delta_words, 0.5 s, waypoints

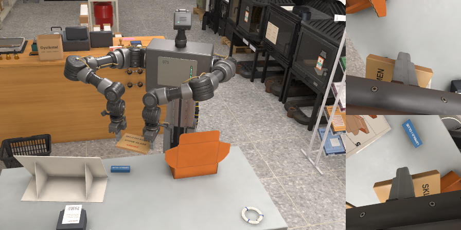R -243 1066 1485, 2 100 6, 30 -6 95, 0. L -63 1066 1427, 2 100 6, -29 7 -95, 0. Base. Camera 2162, 2 52 85, 100 -4 0

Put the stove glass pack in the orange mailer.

R right 7 up 5 away 8 tipnear 1 tipright 1 L left 3 up 5 away 12 tipleft 1 B382498520
